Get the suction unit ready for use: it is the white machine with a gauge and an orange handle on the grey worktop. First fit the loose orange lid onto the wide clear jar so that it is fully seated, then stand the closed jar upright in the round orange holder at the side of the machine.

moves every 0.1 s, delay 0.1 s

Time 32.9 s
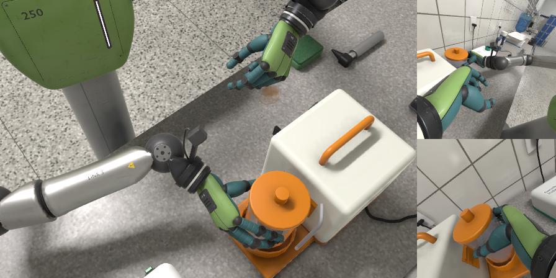C561 R531678314593536509510500400095t514492624i520603625m503600626r487598621l472598605e404674310 L514654374423564498497500600022t515479625i516427626m506457574r490460566l479461559e544672469

R500514500e497505502
R500514500e498504502
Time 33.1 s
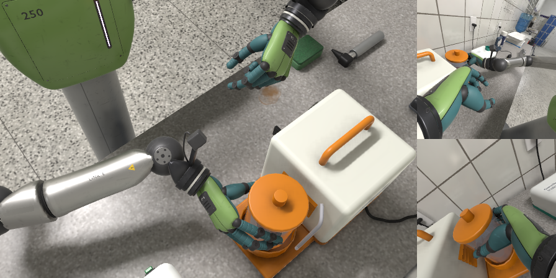C561 R531682314593536509510500400095t514492624i520603625m503600626r487598621l472598605e403676311 L514654374423564498497500600022t515479625i516427626m506457574r490460566l479461559e544672469

R500512500e498505503
R500510500e498505503
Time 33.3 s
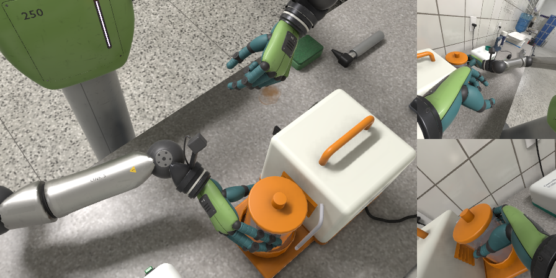C561 R531685314593536509510500400095t514492624i520603625m503600626r487598621l472598605e403677312 L514654374423564498497500600022t515479625i516427626m506457574r490460566l479461559e544672469

R500506500e499503502
R500503500e499502501
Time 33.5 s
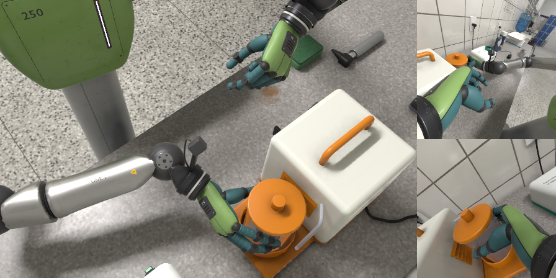C561 R531687314593536509510500400095t514492624i520603625m503600626r487598621l472598605e402678312 L514654374423564498497500600022t515479625i516427626m506457574r490460566l479461559e544672469

Re499501500
hold
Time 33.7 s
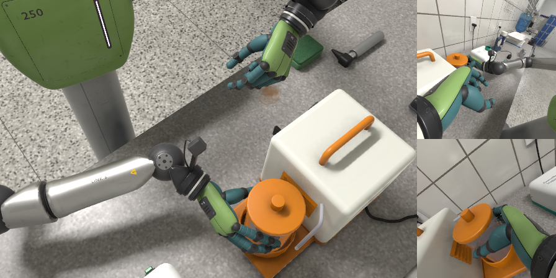C561 R531687314593536509510499400095t515492624i521603625m504600626r488598621l472598605e402679313 L514654374423564498497500600022t515479625i516427626m506457574r490460566l479461559e544672469

hold
R500502500t500510502i500494501m500494500r500498501
Rt499500500i499500500m499500500r499500500
Rt500499500i500501500m500501500r500501500l500501500
Ri500502500m500502500r500502500l500502499
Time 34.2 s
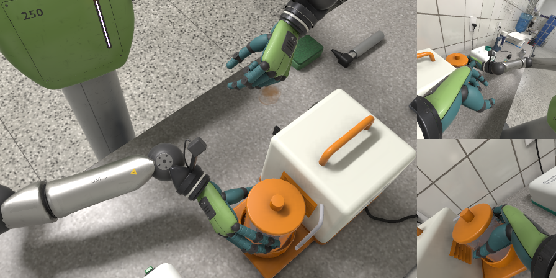C561 R531687314593536509510499400096t515490624i521604624m504601626r487598622l472598605e402679313 L514654374423564498497500600022t515479625i516427626m506457574r490460566l479461559e544672469

Rt499500500i500501500m500502500r500503500
Rt499500500i500501500m500503500r500503500l500503498
Rt499494497i500507496m500508497r500512497l500510494
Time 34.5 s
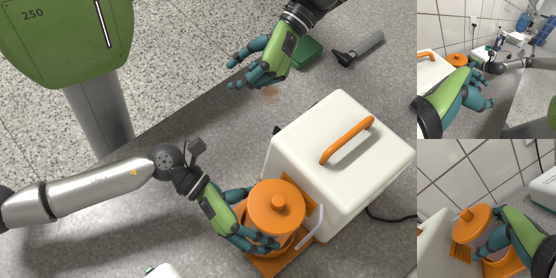C561 R531687314593536509510500400096t515488623i521606624m504603626r487601622l472600605e402679313 L514654374423564498497500600022t515479625i516427626m506457574r490460566l479461559e544672469

Rt500489493i500508494m500510495r500514495
Rt500489493i500509494m500508496r500510496l500508495
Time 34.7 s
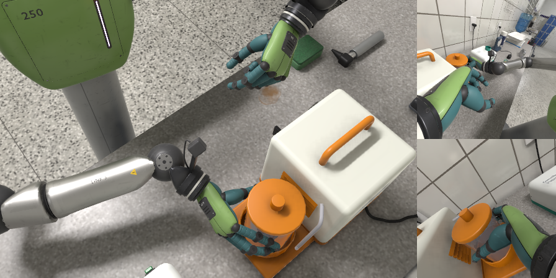C561 R531687314593537509510500400096t514483621i521609623m504608624r487608620l472605602e402679313 L514654374423564498497500600022t515479625i516427626m506457574r490460566l479461559e544672469

Rt500497498i500504497l500504497
Ri500501500l500503498
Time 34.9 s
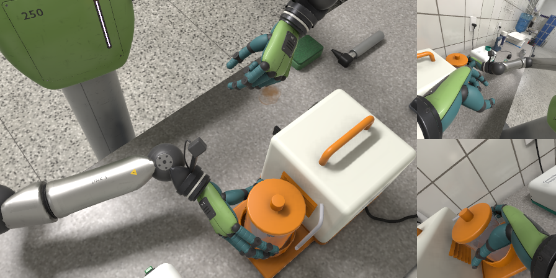C561 R531687314593537509510500400096t515476617i521615619m504613621r487614617l472609599e402679313 L514654374423564498497500600022t515479625i516427626m506457574r490460566l479461559e544672469

Rt500502501
Rt500502500
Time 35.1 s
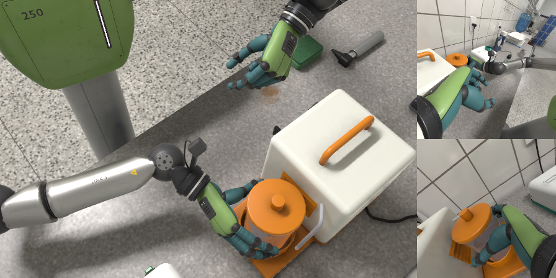C561 R531687314593536509510500400096t515478618i521615619m504614621r487615617l472611598e402679313 L514654374423564498497500600022t515479625i516427626m506457574r490460566l479461559e544672469

Ri500499500
R498498500
R494494499
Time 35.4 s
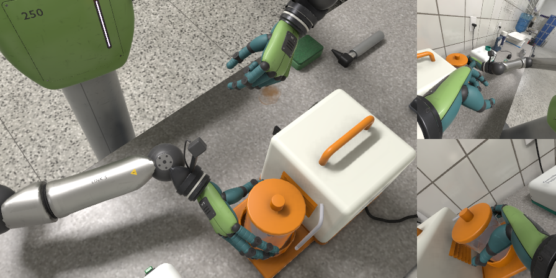C561 R531687314593536509510500400096t515480619i521614619m504614621r487615617l472612597e402679313 L514654374423564498497500600022t515479625i516427626m506457574r490460566l479461559e544672469

R488489498
R483485498e486492491
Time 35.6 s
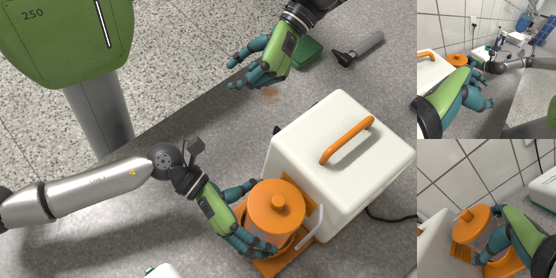C561 R530686314593536509510500400096t515480619i521614619m504614621r487615617l472612597e401679312 L514654374423564498497500600022t515479625i516427626m506457574r490460566l479461559e544672469

R478481499500500501500e483488487
R474476498500500503500
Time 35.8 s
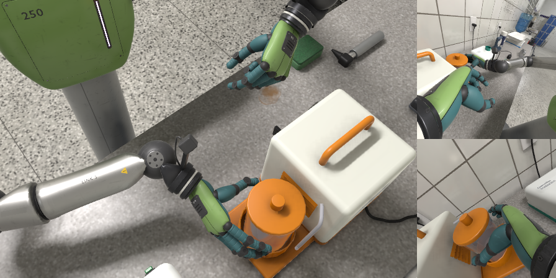C561 R526683313593536509510500400096t515480619i521614619m504614621r487615617l472612597e398677310 L514654374423564498497500600022t515479625i516427626m506457574r490460566l479461559e544672469

R470472497500500504500
R469470497499499505500e479477484
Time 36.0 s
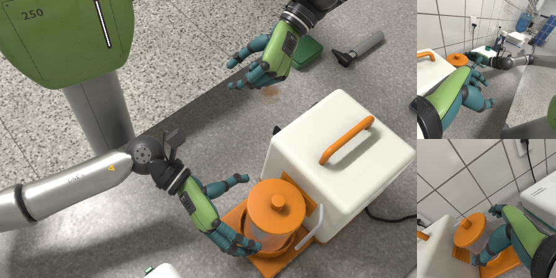C561 R520678313592538509509500400096t515480619i521614619m504614621r487615617l472612597e394674307 L514654374423564498497500600022t515479625i516427626m506457574r490460566l479461559e544672469

R471472497499499506500e481475484
R476476498499500506500e485478488
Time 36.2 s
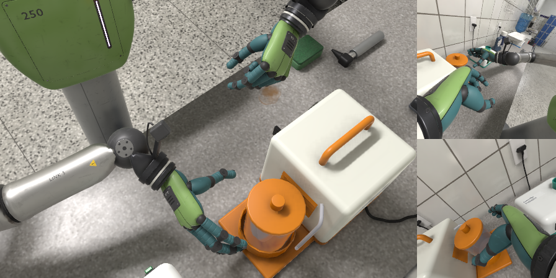C561 R513671312591541509510500400096t515480619i521614619m504614621r487615617l472612597e389669304 L514654374423564498497500600022t515479625i516427626m506457574r490460566l479461559e544672469

R482481499500500505500e489482491
R487486499500500504500
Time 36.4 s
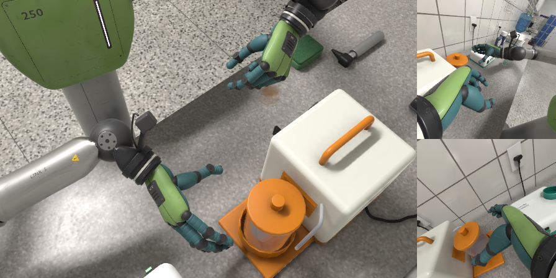C561 R507666311589546508510500400096t515480619i521614619m504614621r487615617l472612597e386665301 L514654374423564498497500600022t515479625i516427626m506457574r490460566l479461559e544672469

R491491499
hold
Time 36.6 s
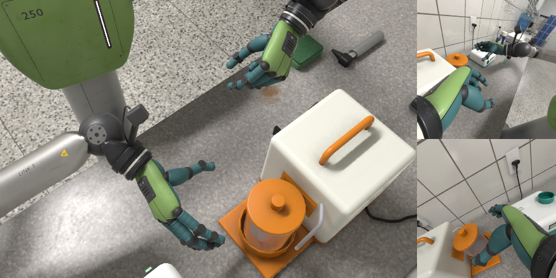C561 R504663311587548508509500400096t515480619i521614619m504614621r487615617l472612597e384661300 L514654374423564498497500600022t515479625i516427626m506457574r490460566l479461559e544672469

hold
hold
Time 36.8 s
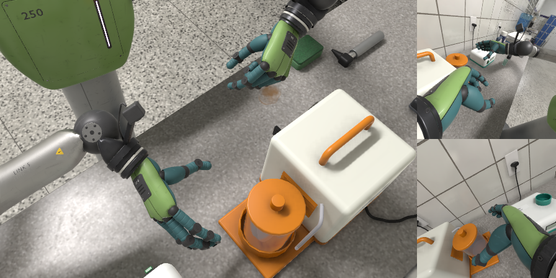C561 R503662311587549508509500400096t515480619i521614619m504614621r487615617l472612597e383661299 L514654374423564498497500600022t515479625i516427626m506457574r490460566l479461559e544672469

hold
hold
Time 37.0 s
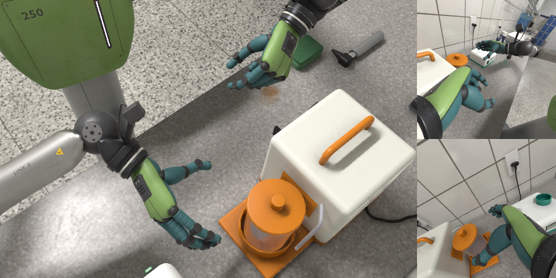C561 R503662311587549508510500400096t515480619i521614619m504614621r487615617l472612597e383661299 L514654374423564498497500600022t515479625i516427626m506457574r490460566l479461559e544672469

hold
hold
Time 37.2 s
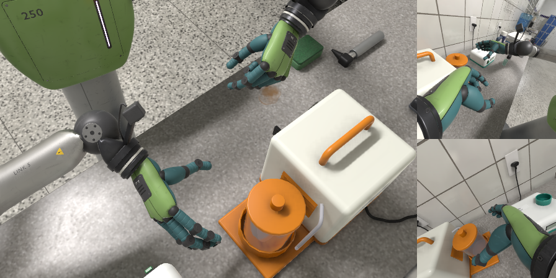C561 R503662311587549508510500400096t515480619i521614619m504614621r487615617l472612597e384661299 L514654374423564498497500600022t515479625i516427626m506457574r490460566l479461559e544672469

hold
hold
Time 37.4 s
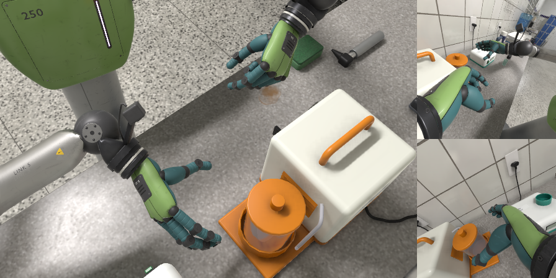C561 R503662311587549508510500400096t515480619i521614619m504614621r487615617l472612597e384661299 L514654374423564498497500600022t515479625i516427626m506457574r490460566l479461559e544672469

hold
hold
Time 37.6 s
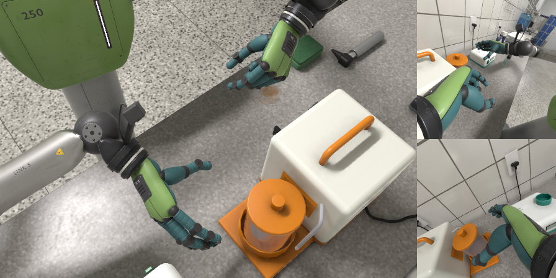C561 R503662311587549508510500400096t515480619i521614619m504614621r487615617l472612597e384661299 L514654374423564498497500600022t515479625i516427626m506457574r490460566l479461559e544672469

done
